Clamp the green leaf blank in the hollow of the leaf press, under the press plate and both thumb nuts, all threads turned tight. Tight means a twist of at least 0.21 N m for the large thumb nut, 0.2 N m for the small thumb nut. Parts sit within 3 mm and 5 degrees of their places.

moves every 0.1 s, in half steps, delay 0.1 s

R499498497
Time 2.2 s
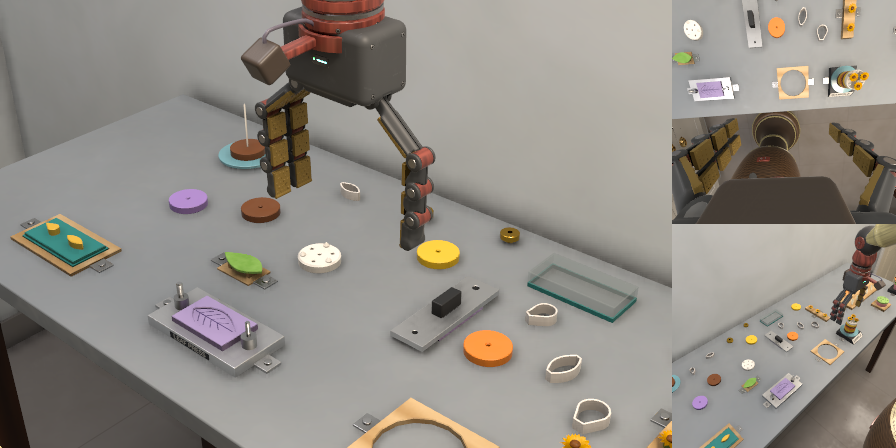C531 R506613441500600500571500430132e430488394

B503500500
B510500500
B520500500
B528500500
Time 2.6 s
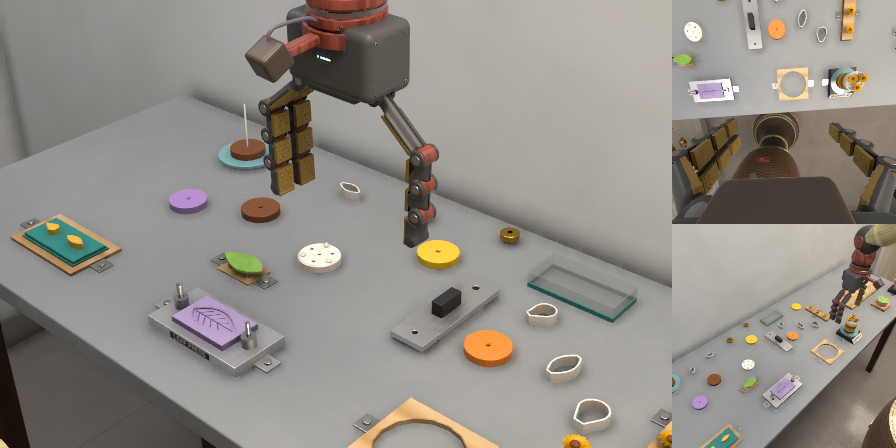C531 R508612444501600500571500430132e434488397

R503500503 B532500500
B533500499
B531500499
B525500500
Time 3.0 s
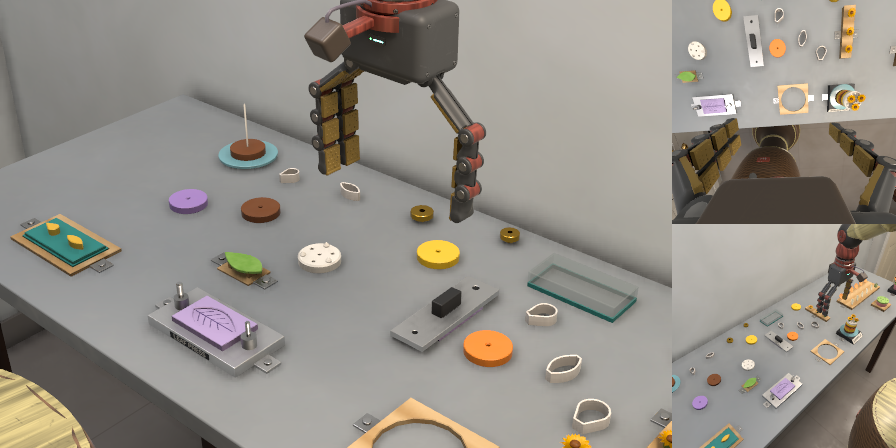C531 R519613454500600500571500430132e443488407

B517500500
hold
hold
hold
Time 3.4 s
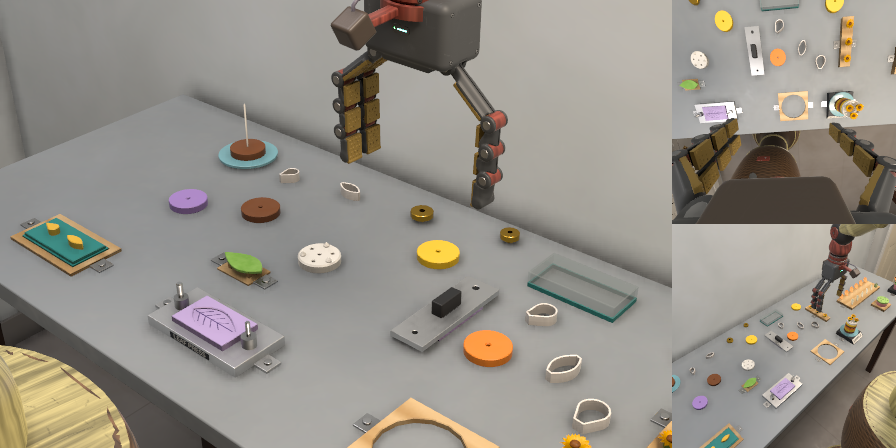C531 R522613457500600500571500430132e445488409

R493506510500502500460 B500500500
R485518528500504500460
R469532554500516500460
R452542571500532500500
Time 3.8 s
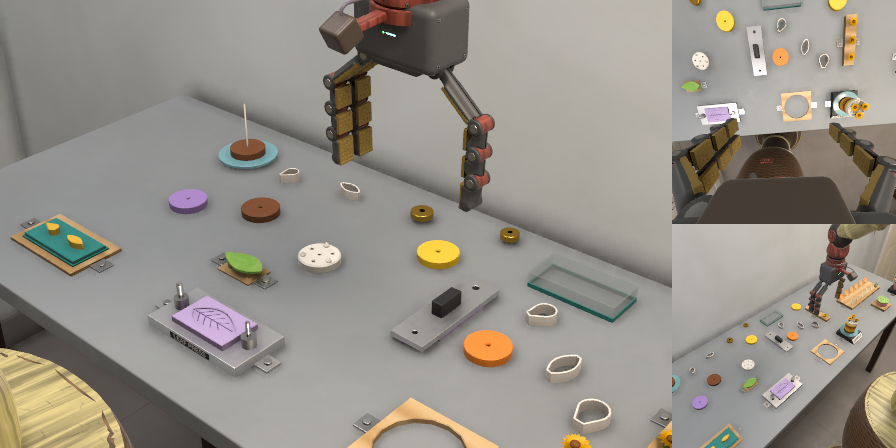C531 R518617463500600500567500426132e447489413

R440550583500548500500
R435554589503560499460
R434558591503564499460
R435558589503566499460
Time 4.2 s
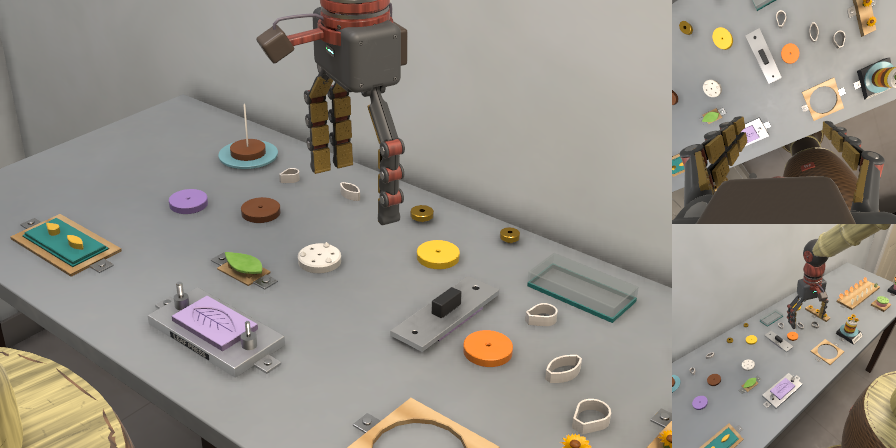C531 R505629483501600499531498405109e449493424

R435558589504566502460
R436556592504566502460
R436556592504566500460
R437558590503566499467
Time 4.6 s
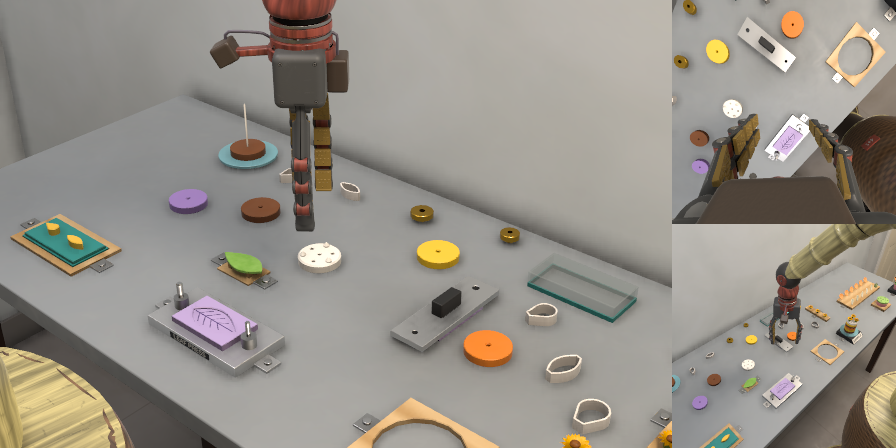C531 R492642503501600499481499402072e451500440

R437558590502566501500
R437558590504564500500
R441564585504554500500
R449570573504540500500
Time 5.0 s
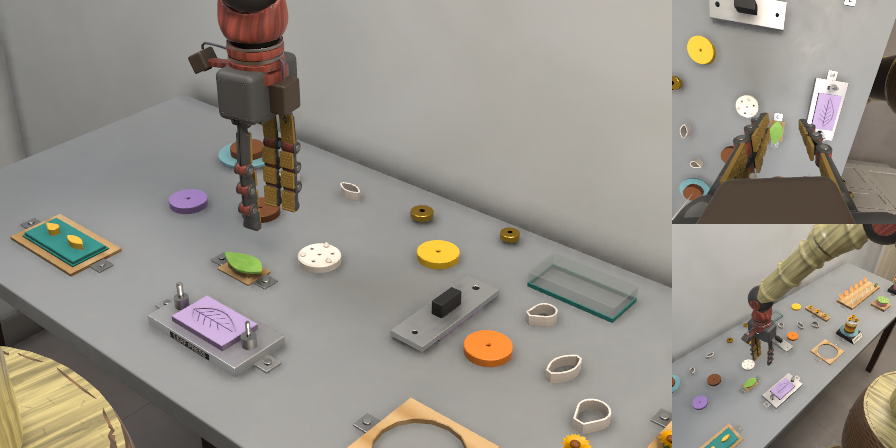C531 R478656523501600499439499420048e449511457

R464574550504522502500
R479568526
R493550510
R500528500
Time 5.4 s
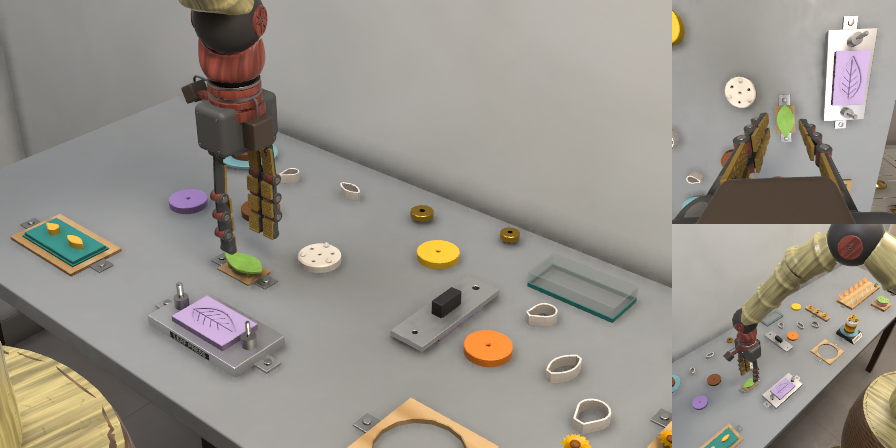C531 R473671531500600499432499427048e449521468

R502510496503500499500
hold
hold
hold
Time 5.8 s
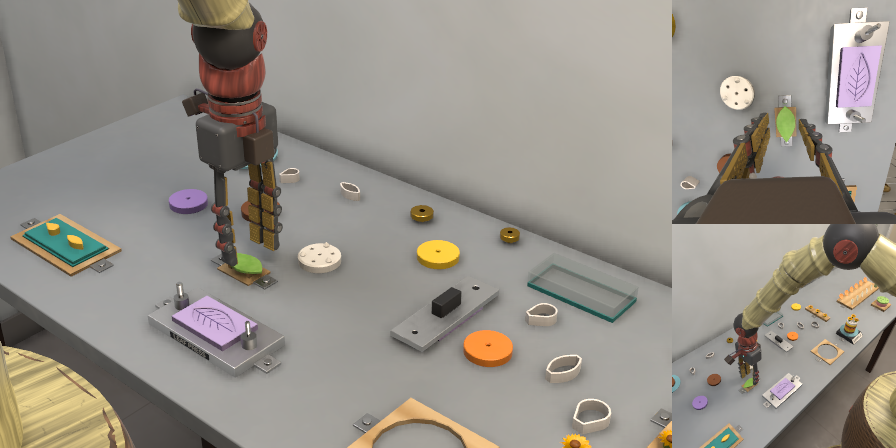C531 R473673531500600500432500427048e450522469

hold
hold
R502494496
hold
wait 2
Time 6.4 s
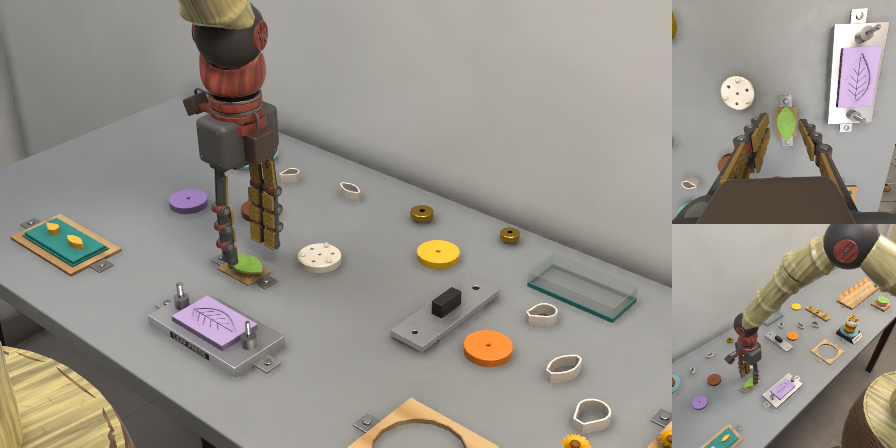C531 R473673531500600500432500427048e450522468

R497500497
R494506495
R494512495
R495512496
R497510497
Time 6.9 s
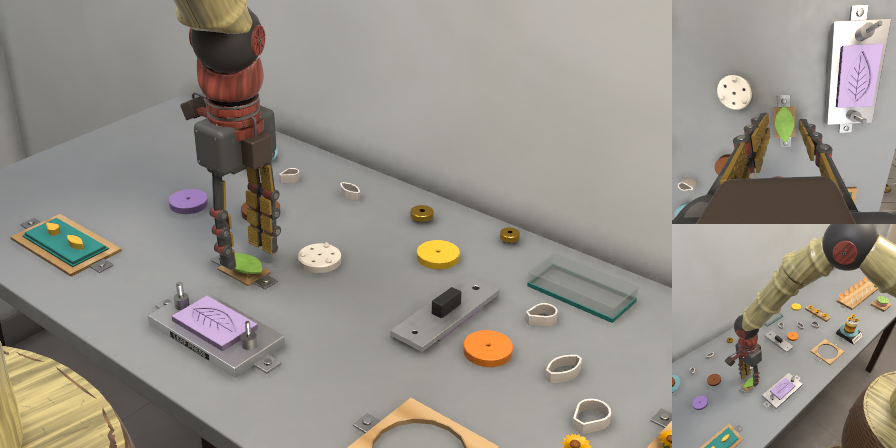C531 R472675531500600500432500427048e450523470

R500506496
hold
R499496497
hold
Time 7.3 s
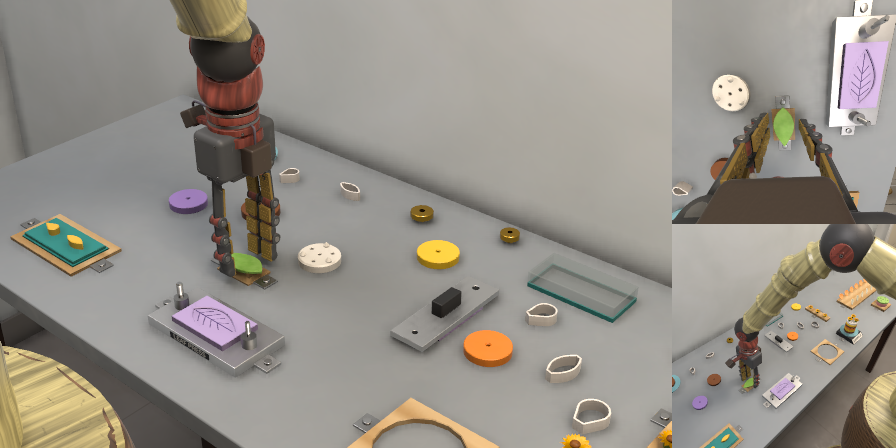C531 R472677530500600500432500427048e450524470

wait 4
R501498498
R500500500500500500484
hold
hold
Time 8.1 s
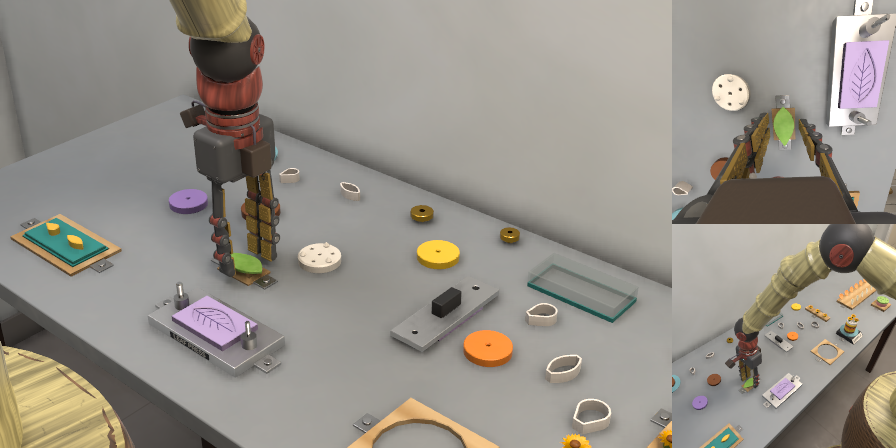C531 R472677531500600500432500427048e450524470

hold
hold
hold
hold
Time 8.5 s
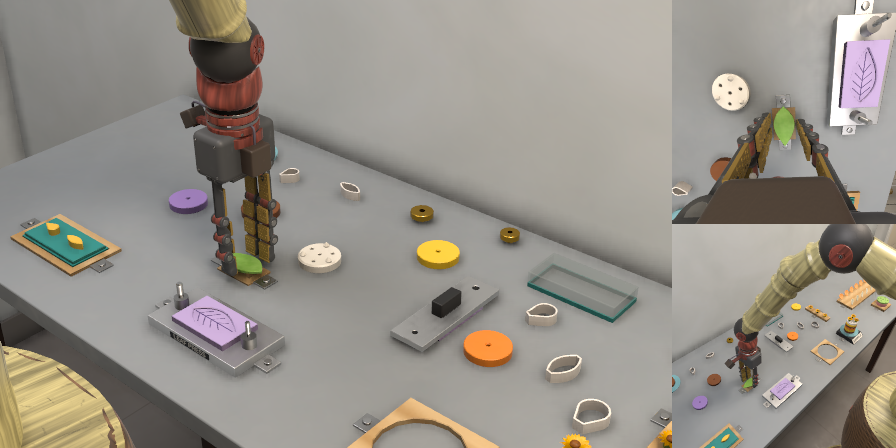C531 R472677531500600500432500427034e450524470

hold
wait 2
R499482497
R500464496500496500500
R500444491500482500500
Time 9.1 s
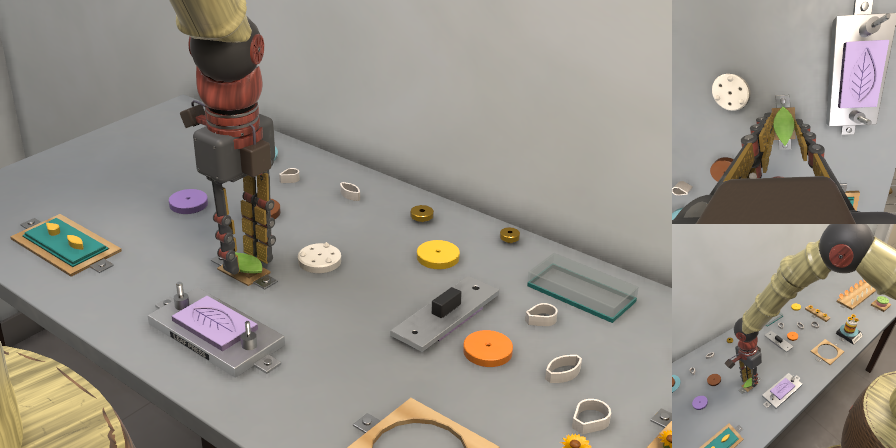C531 R472675531500600500432500426034e449522469

R497438483500464500500
R497446479500438500500
R496462474499416502500
R495474473499406502500
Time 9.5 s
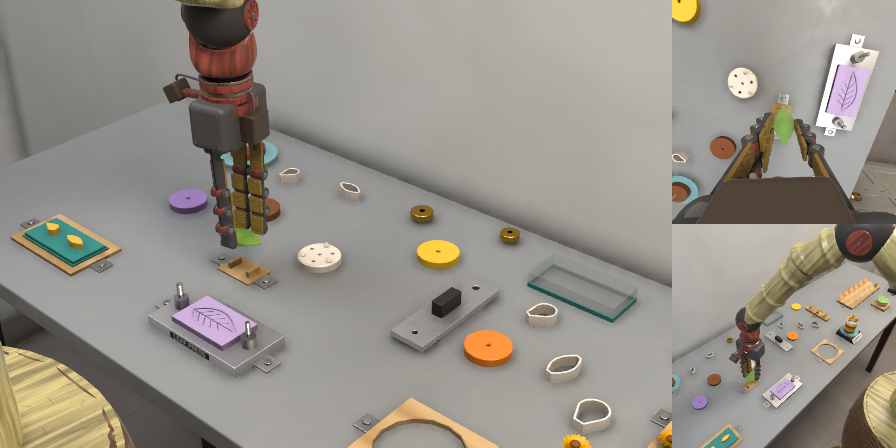C531 R471664527501600500462500407034e447515462

R495480472500404500500
R493484466500404500500
R492488464499404502500
R493492462499404502500
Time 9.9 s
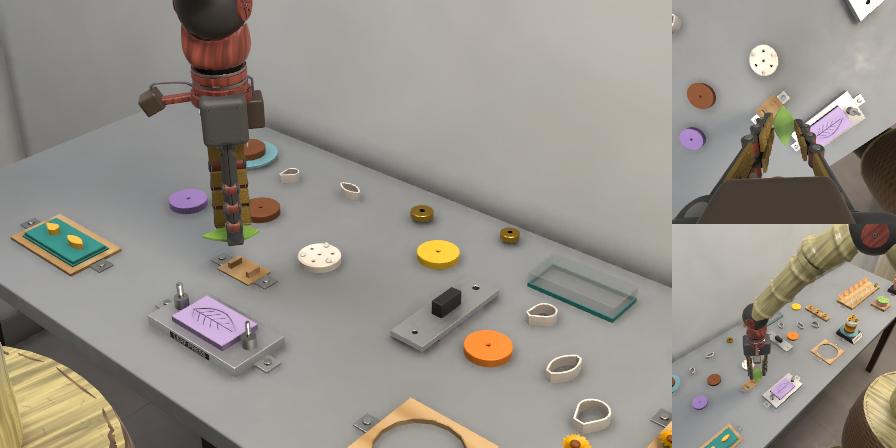C531 R470660521500600500533500406034e446510457

R494494464500404500500
R492496464500404500500
R492496464500404500500
R492498464498404499500
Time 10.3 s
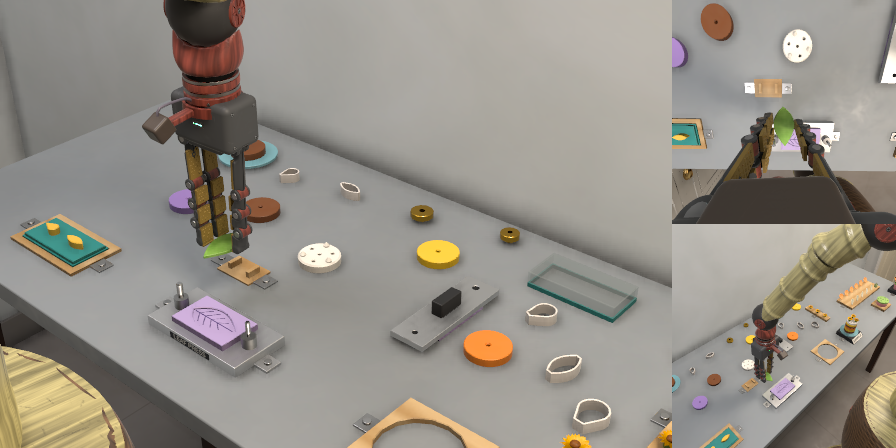C531 R468660514500600500587500451034e445508452

R494498464498404499500
R493500466499404502500
R492504464499404502500
R492508464500404500500
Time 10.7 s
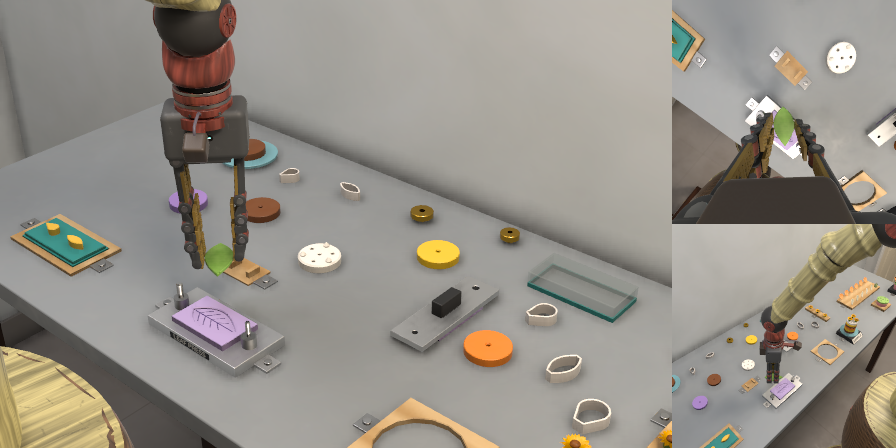C531 R467661507500600500598500522034e444506449

R493514462500410500500
R494530464500436500500
R494546469500466500500
R496542480500486500500
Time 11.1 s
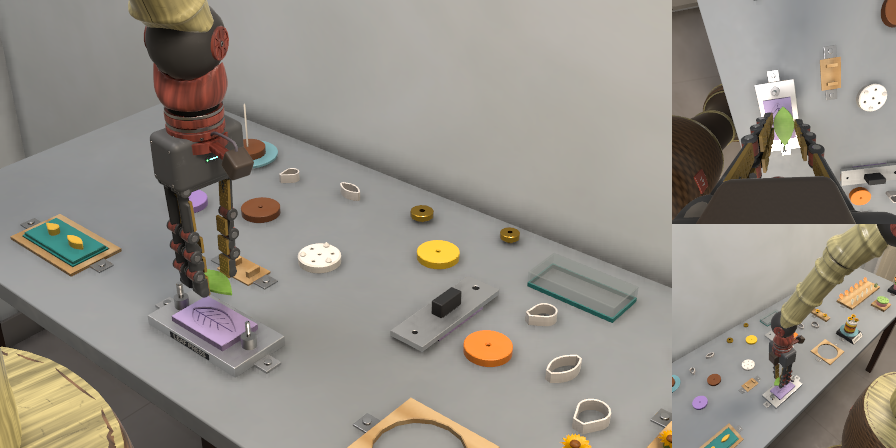C531 R465666499500600500571500570034e445508450

R499528493
R499510497
R499500497502500501500
hold
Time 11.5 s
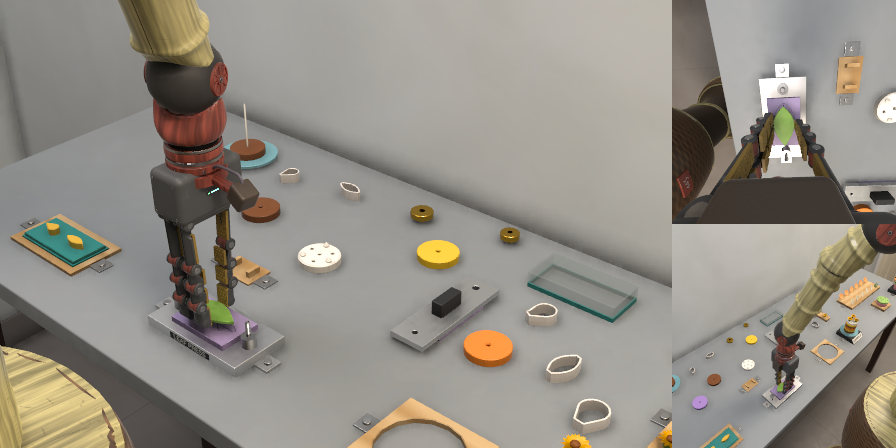C531 R465672498500600500568500573034e446510452

R502496496500500500500
hold
hold
hold
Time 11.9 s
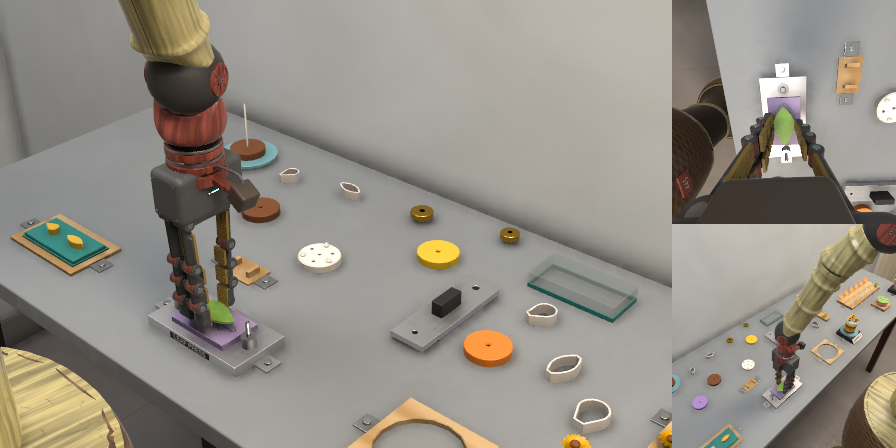C531 R465672498500600500568500573034e446510452

hold
hold
R499498497
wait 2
R500500500
R500504500
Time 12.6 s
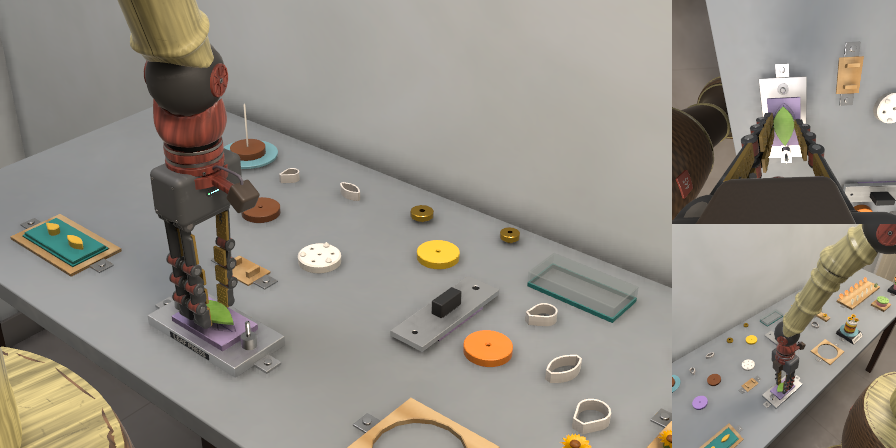C531 R465672498500600500568500573034e446511452

R498506499
R498506499
R499506497
R500504496
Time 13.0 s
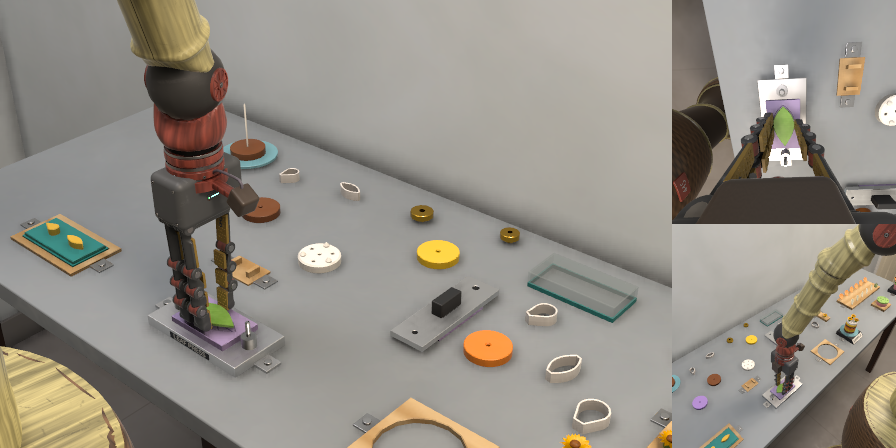C531 R465674499500600500568500573034e446512454

hold
hold
R501498498500500500509
hold
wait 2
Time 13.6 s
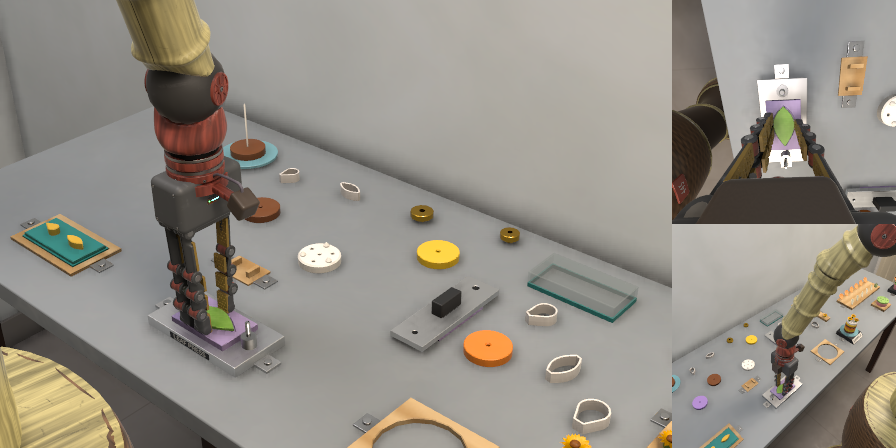C531 R465675498500600500568500573034e446512454

hold
hold
hold
hold
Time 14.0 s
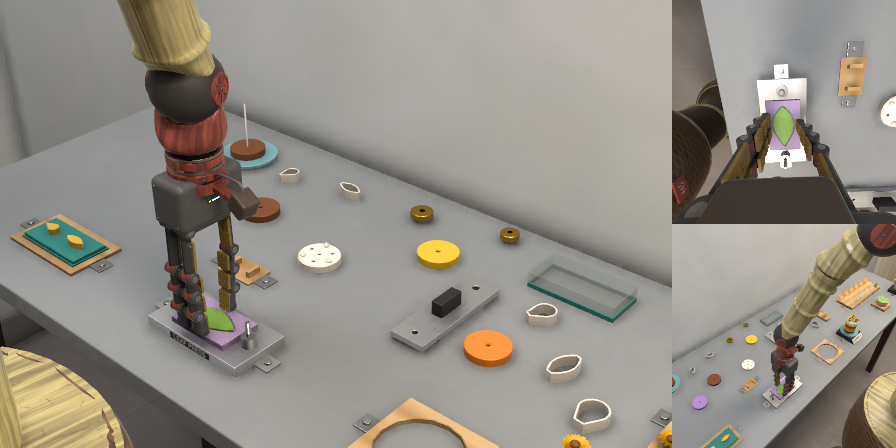C531 R465675498500600500568500573042e446512454

R499480497500500500491
R503462497500502500500
R527438499500510500500
R556426502500524500500
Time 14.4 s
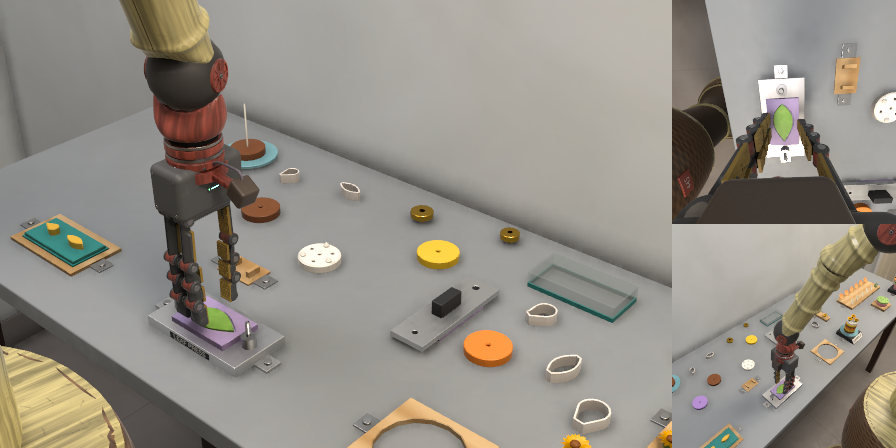C531 R467668498500600500570500571043e446508449

R592444506500554500500
R618474507500582500500
R630492509500594500500
R633496508499598497500
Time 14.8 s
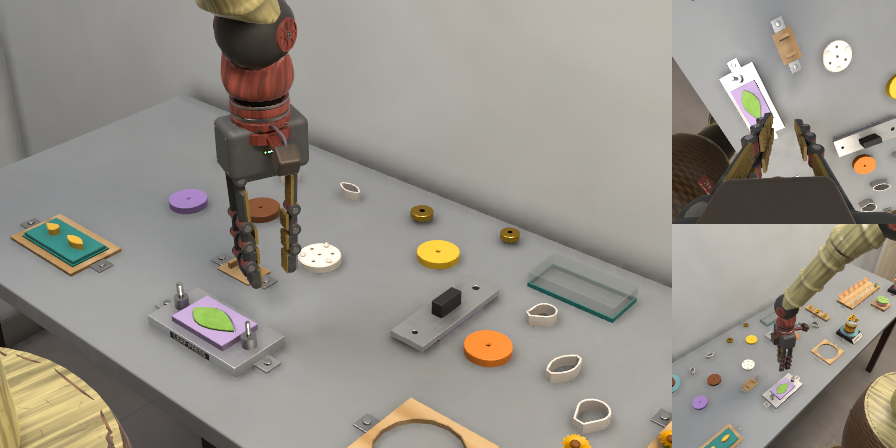C531 R490660500499600500597501525034e456508446

R631498507499598497500
R629498506499598497500
R629500506499594497500
R623506505499586497500
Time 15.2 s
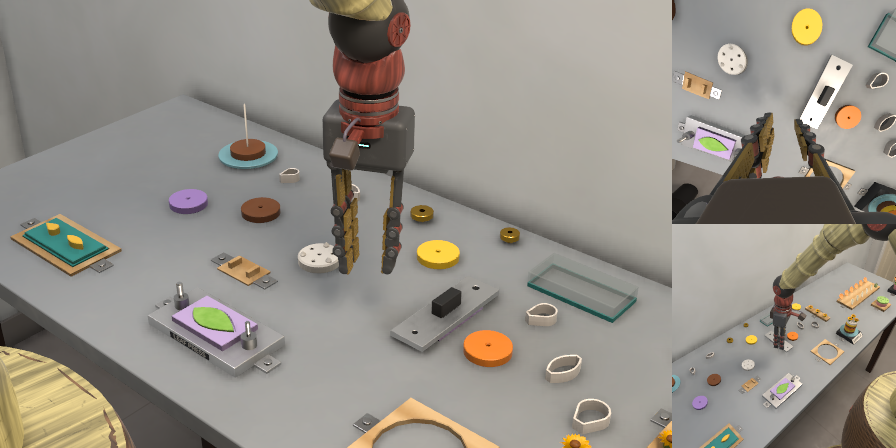C531 R518660502499600500589501454034e470515448

R599522504501558498500
R570536501502528496500
R537536501
R512526499
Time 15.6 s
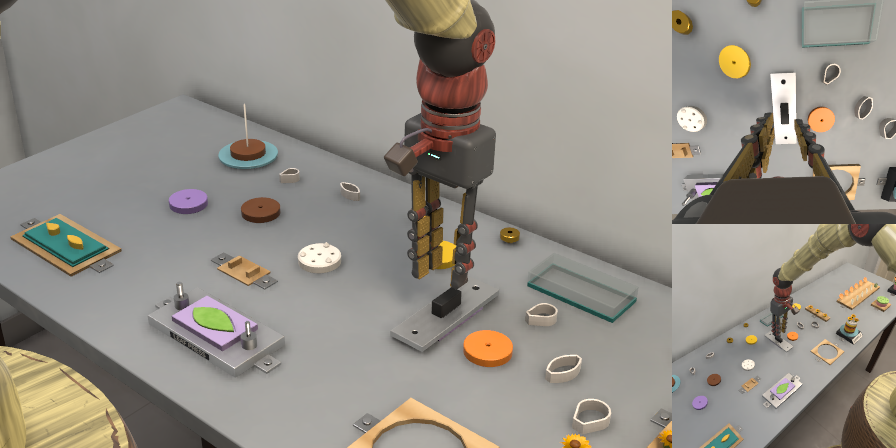C531 R535667503499600500573500431034e481523451

R499514497501500498500
R498502499
hold
hold
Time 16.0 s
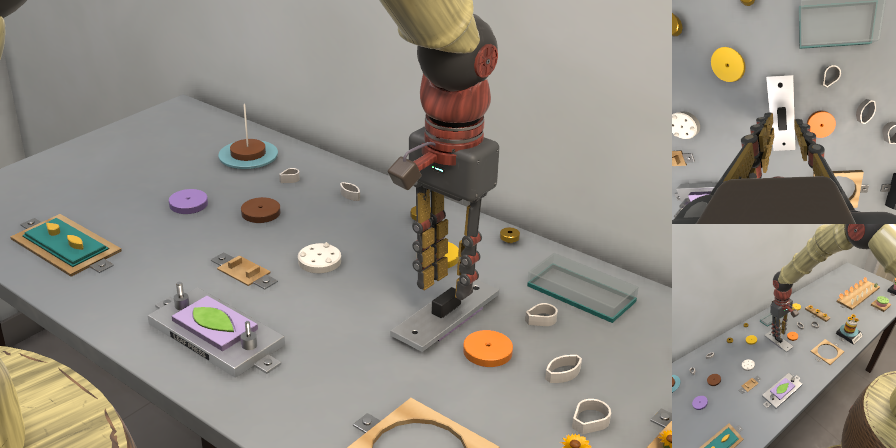C531 R535669503500600500573500431034e481525451

hold
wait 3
R496498498
hold
R499496497
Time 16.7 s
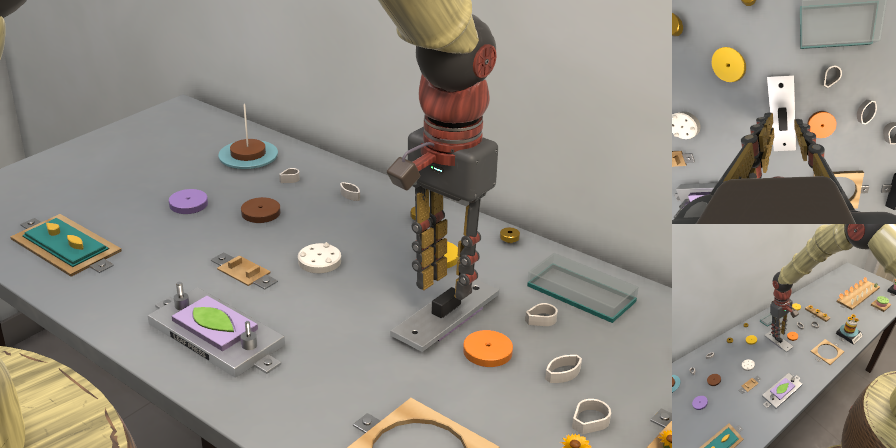C531 R535669503500600500573500431034e481525451

hold
R500500500
R499510502500498500500
R497520503
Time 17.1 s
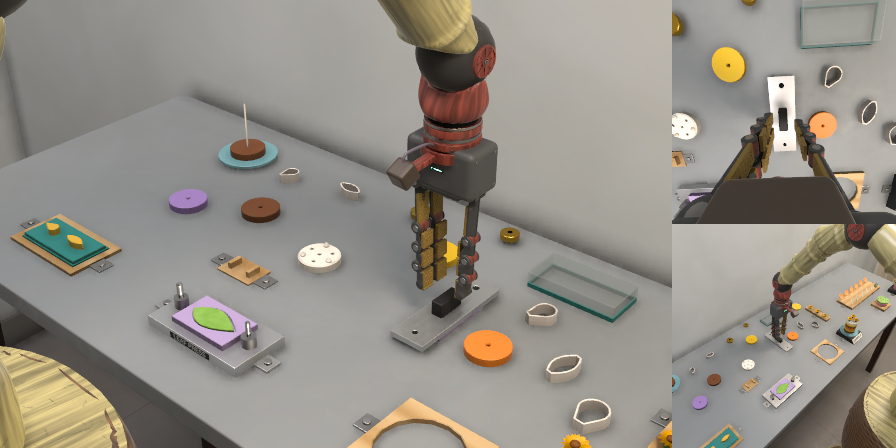C531 R535670503500600500573500432034e482525452

R497528501
R499526497
R500516496500500500500
R499504497
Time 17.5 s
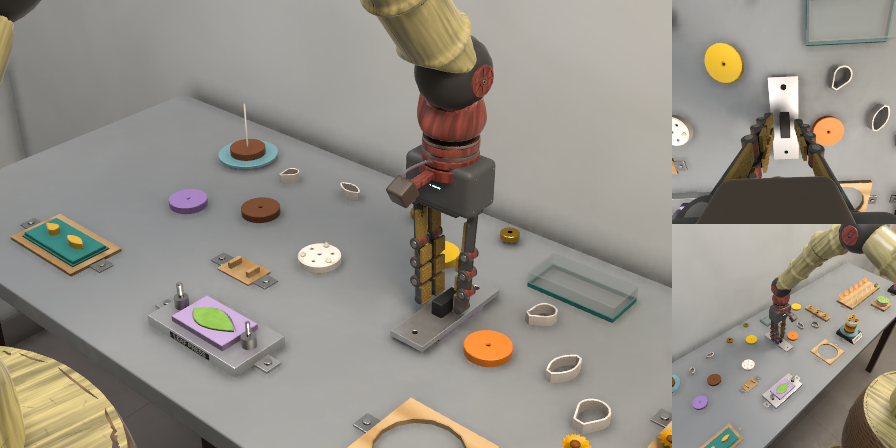C531 R535676504500600500573500432034e483529454

R499500497
R499498497
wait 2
R502496496
R502496496500500500475
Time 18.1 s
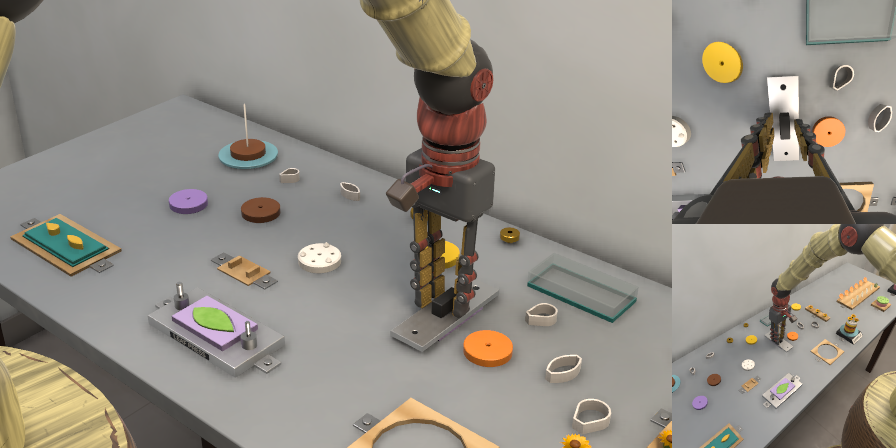C531 R535676504500600500573500432034e483529454

hold
hold
hold
hold
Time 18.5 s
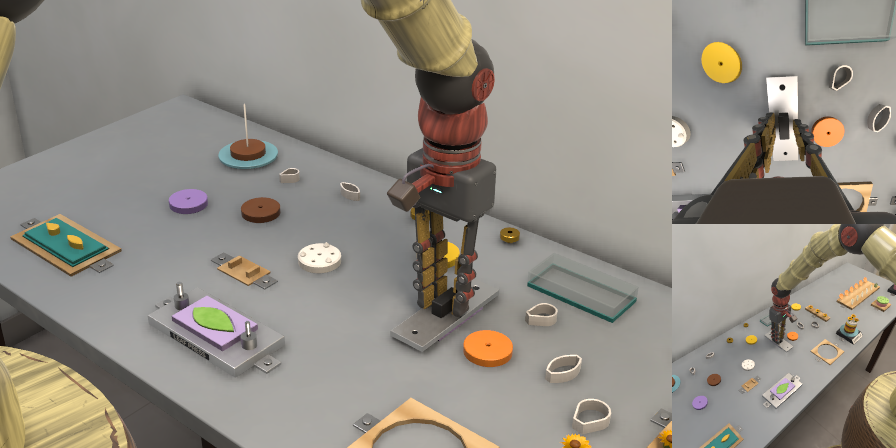C531 R535676503500600500573500432021e483529454

hold
hold
hold
hold
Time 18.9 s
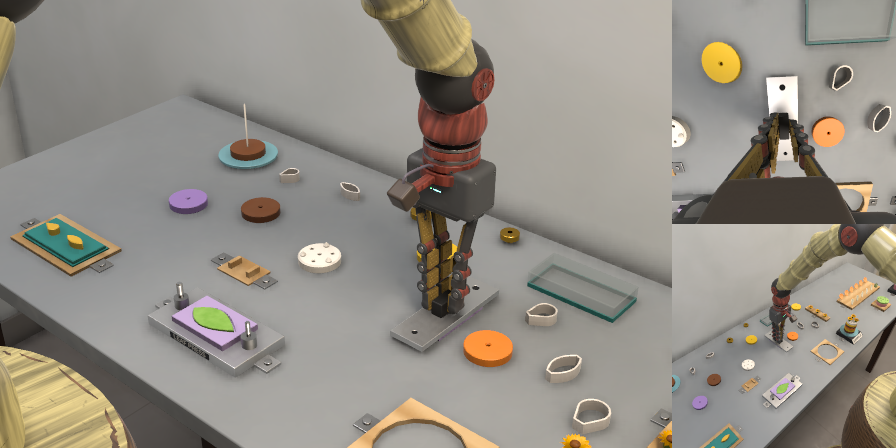C531 R535676504500600500573500432015e483529454

hold
R500484496
R499466497
R493436497500496500500
R480416495500486500500
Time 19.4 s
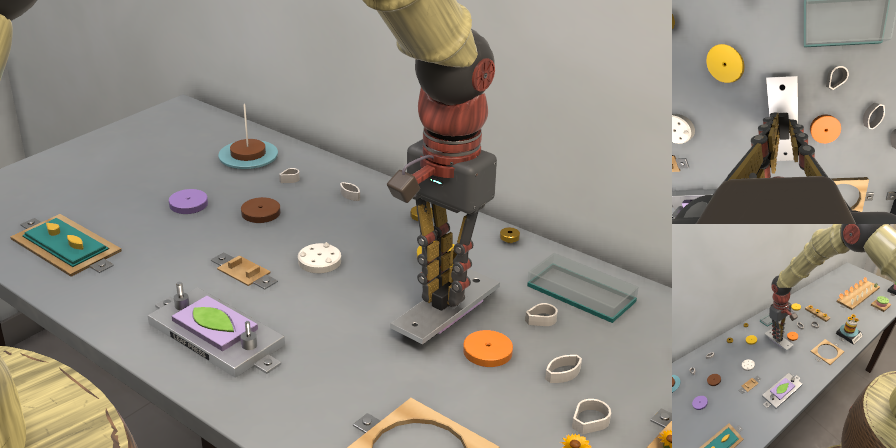C531 R534670503500600500574500433015e481525452

R450416495500462500500
R416434491499436502500
R393462489499422502500
R385486487499418502500
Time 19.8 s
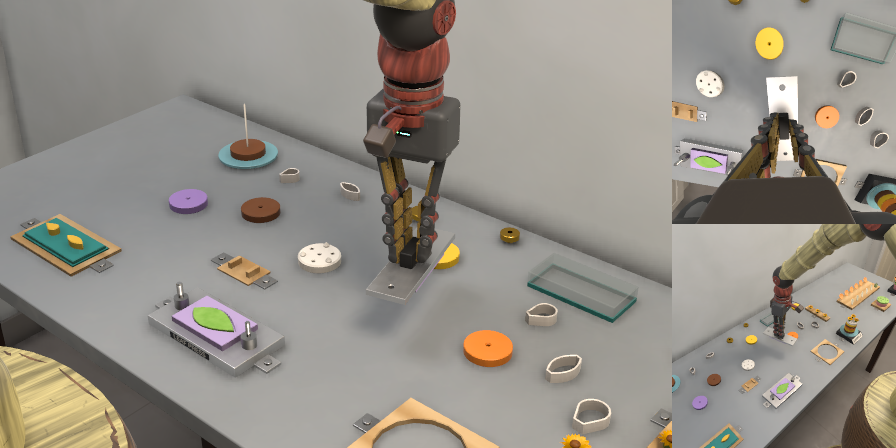C531 R518656502501600500595499469015e468512446

R381498486499416502500
R383498486499416502500
R381496486499416502500
R383496486501416503500
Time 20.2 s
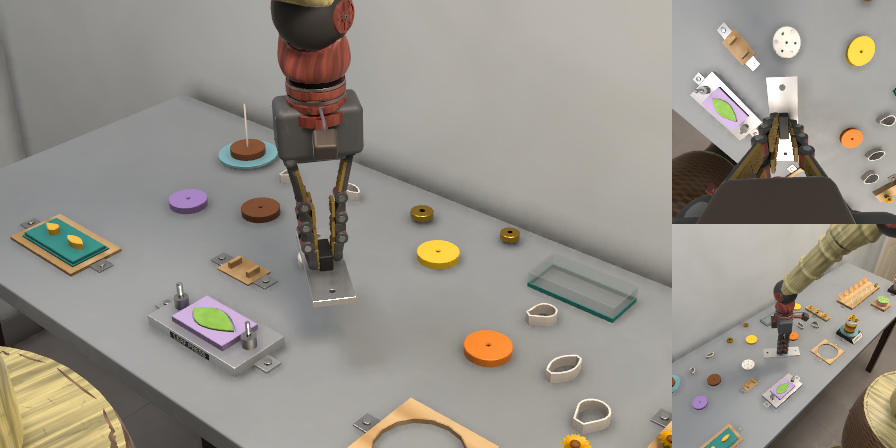C531 R492656500501600500595499531015e454506444

R386500485501422503500
R394504487499434502500
R415516490499458502500
R440528492500480504500
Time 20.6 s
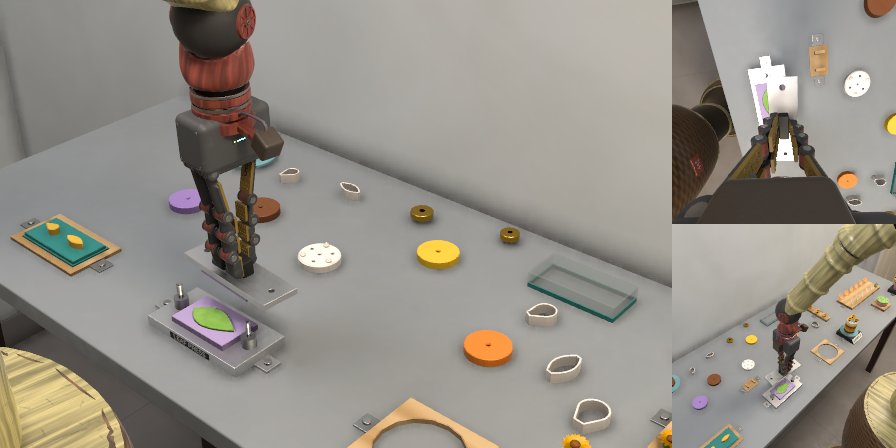C531 R469658498501600500570499571015e444503443

R469528495
R491522496
R499510497500500500500
hold
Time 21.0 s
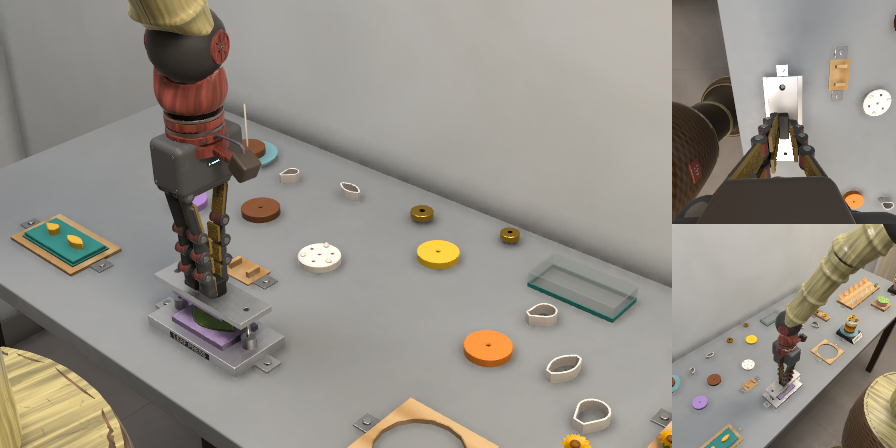C531 R466664497500600500568501574015e444506446

R499496497
hold
hold
R501500498
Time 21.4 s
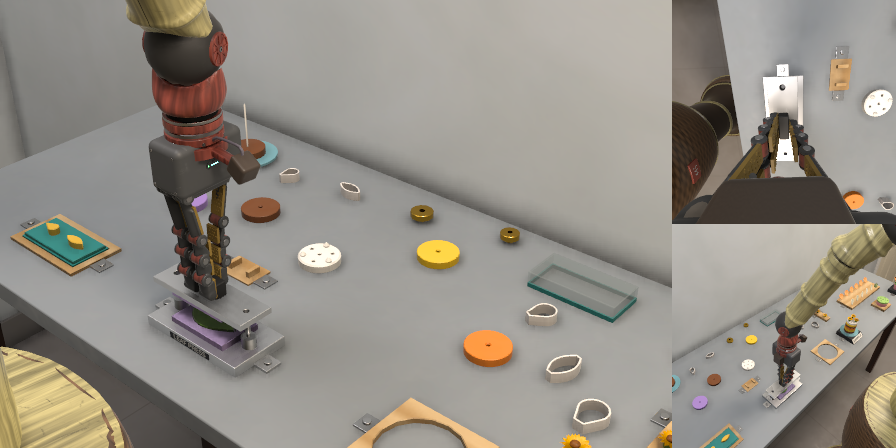C531 R465663497500600500568500574015e444506446

R500504500
R499506497
R499506497
R499506497
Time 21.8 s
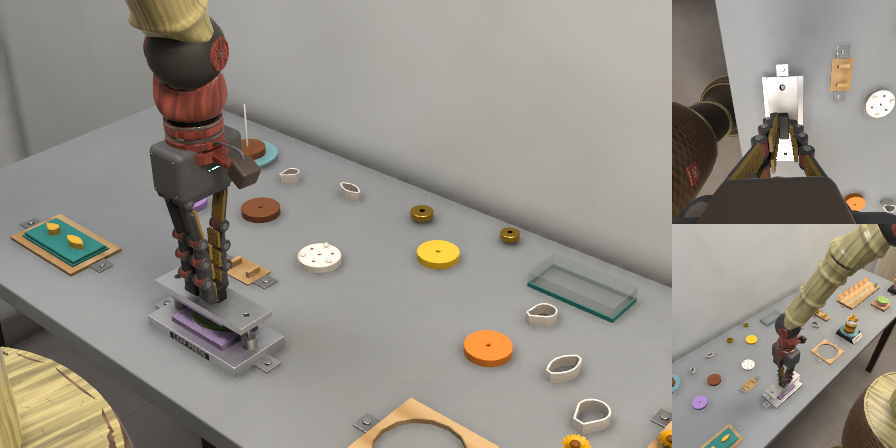C531 R465665498500600500568500574015e444507447

R501506498e506506516
R501506498e506506516
R501506498
R500508496
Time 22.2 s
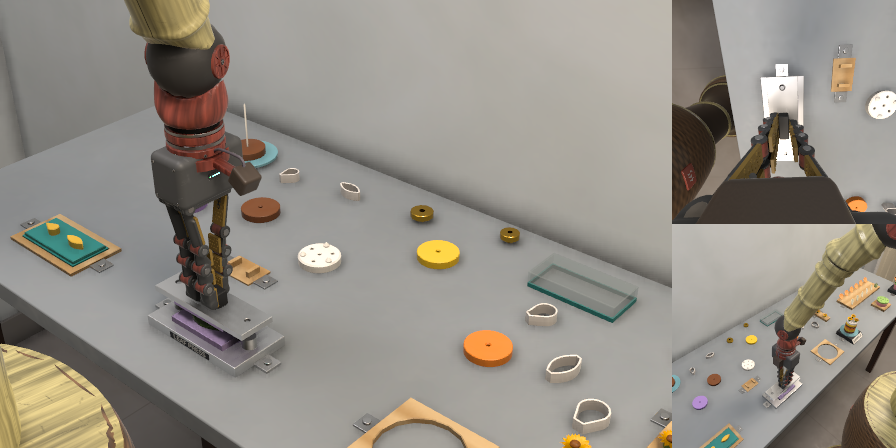C531 R465668498500600500568500574015e445508449

R499506497
R499504497
R499504497
R500506496
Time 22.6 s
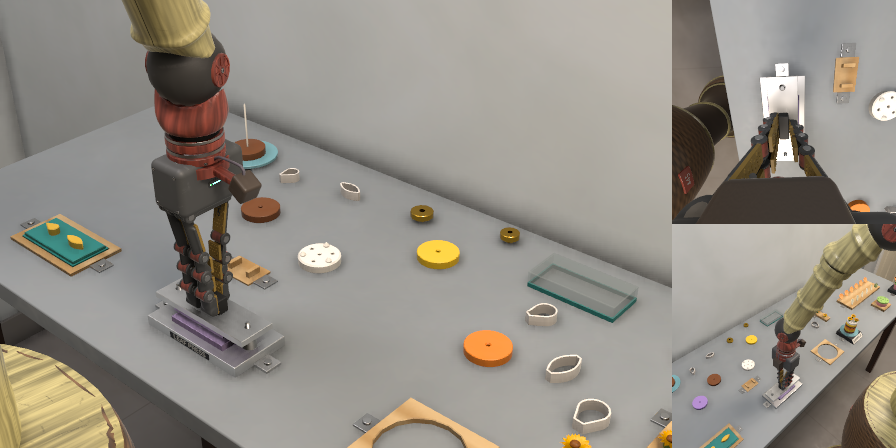C531 R465670498500600500568500574015e446509451

R500506496
R501502498
hold
hold
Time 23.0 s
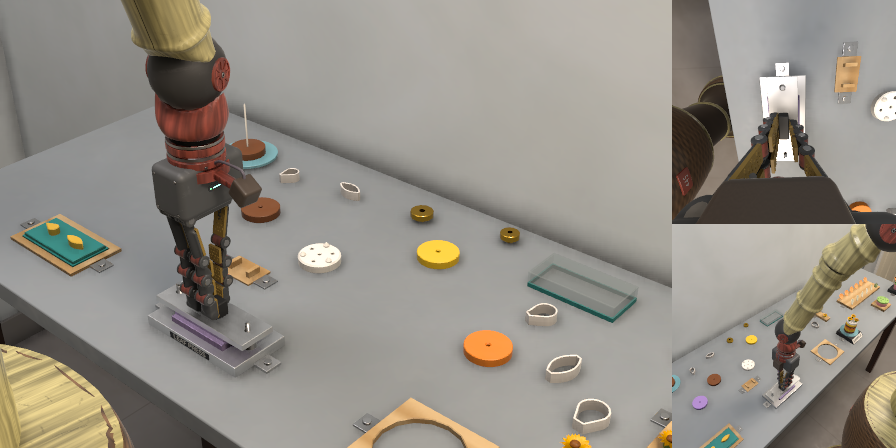C531 R465670498500600500568500574015e446510451

R501496498
hold
hold
hold
R499498497500500500512
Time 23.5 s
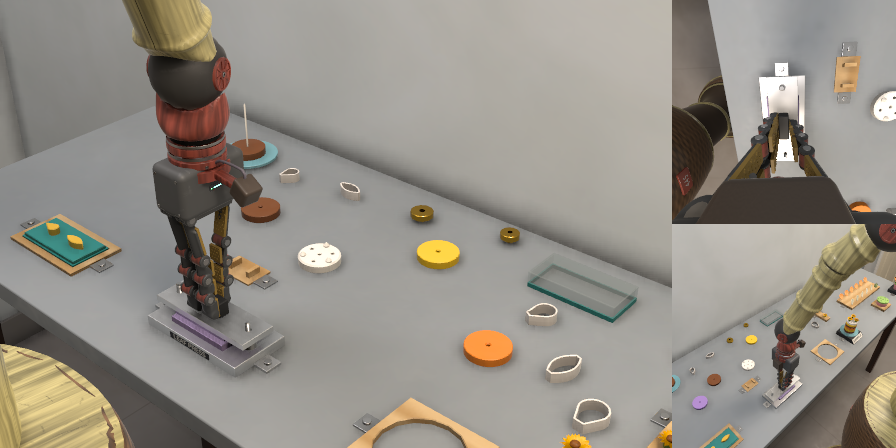C531 R466670498500600500568500574015e446509451

hold
hold
hold
hold
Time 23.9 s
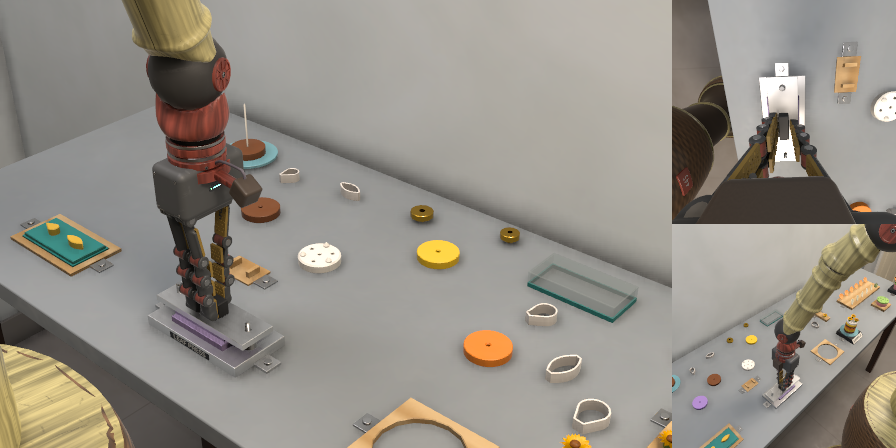C531 R465671498500600499568500573026e446510451

R500496496
hold
hold
hold
R501484498
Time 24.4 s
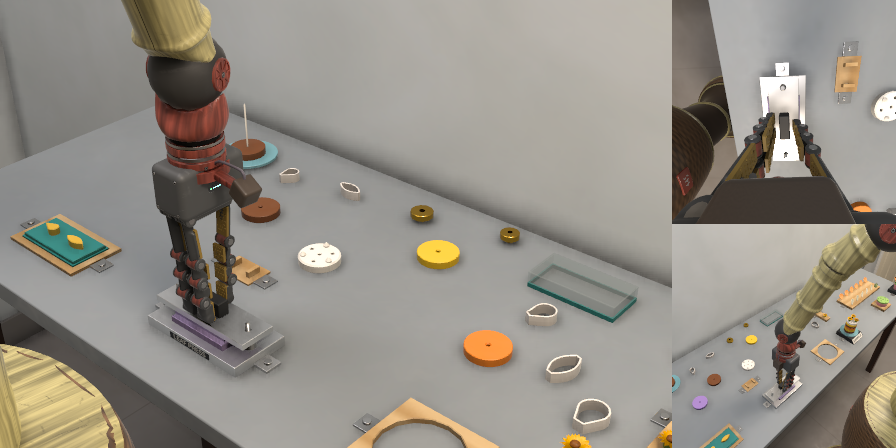C531 R465670498500600499568500573027e446509451

R505470502
R525454522502498501500
R549448547502494501518
R572462568500488500500
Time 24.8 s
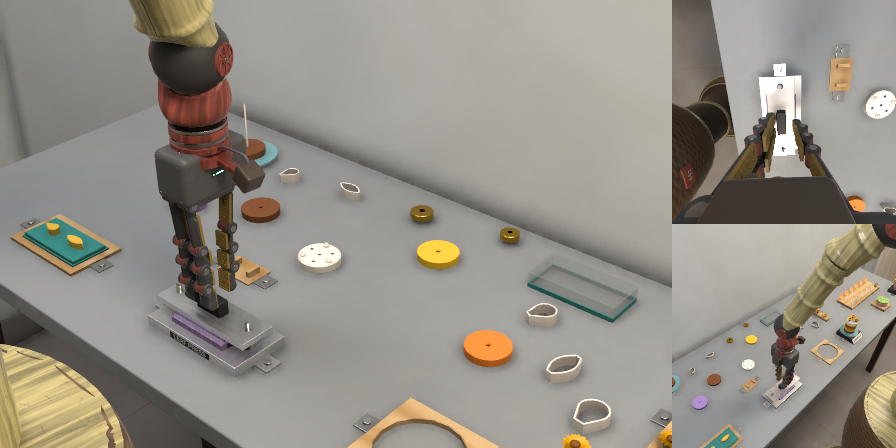C531 R469664501500600500567500574027e447507449

R584484580500482500500
R589498584500478500500
R589498584501478498500
R588496582503478499500
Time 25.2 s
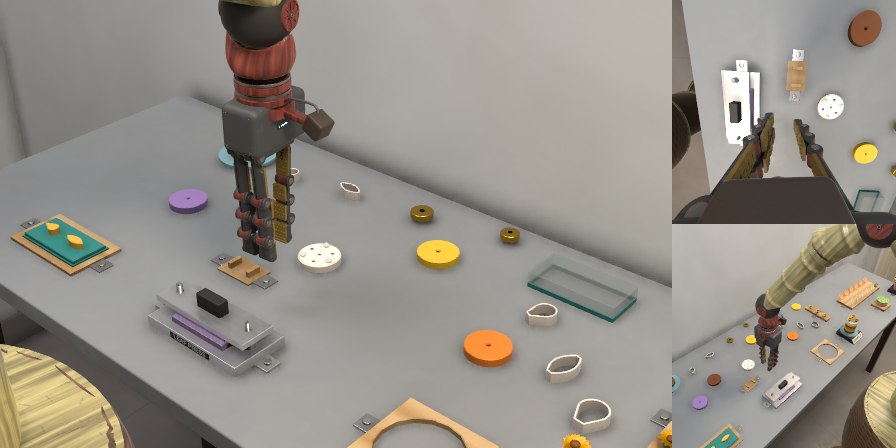C531 R488661519499600499556501583038e456515458

R588494582503476499500
R590496583503476497500
R591498585503478497500
R588498586503478499500
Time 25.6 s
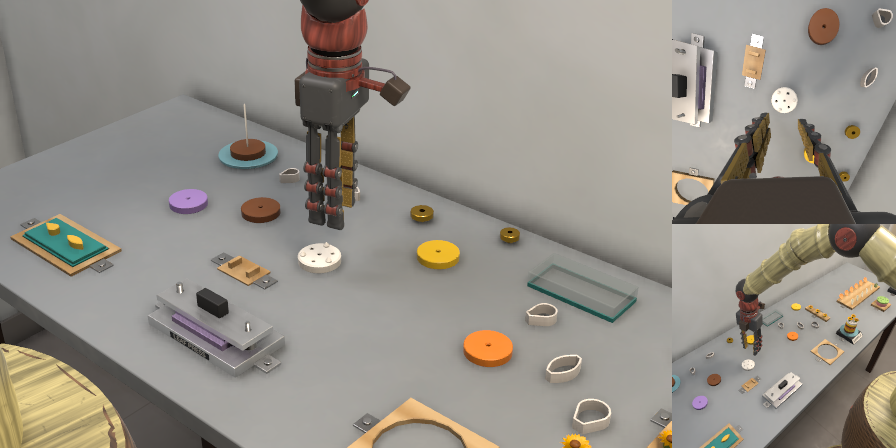C531 R507661537499600500541501591045e467527468

R587498584501478498500
R586508581502480496500
R577524572503484497500
R555544549
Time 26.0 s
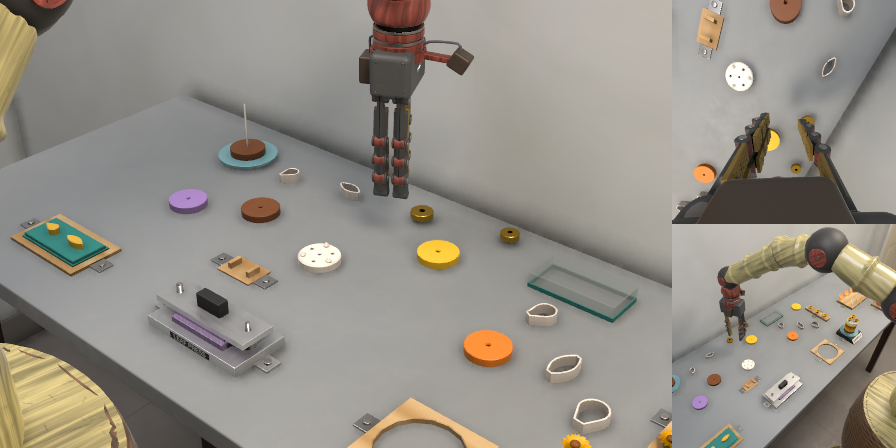C531 R527662556499600499526501597045e477547479

R530554527503498499500
R509544509
R500528500
hold
